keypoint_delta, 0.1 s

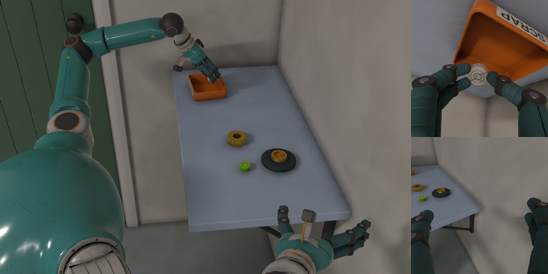R 210 618 578, 47 25 84, 88 -12 -46, 126, tips 0 -75 146, 12 74 147, -12 74 147. L 13 737 1342, 49 84 21, -55 12 82, 20, tips 0 18 145, 12 -20 146, -12 -19 146. Base. Camera 809, 0 59 80, 100 0 0

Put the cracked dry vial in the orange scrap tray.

R500500500501500500501501500 L487503519514495491497498516t500490496i500508498m500509497 B500500500
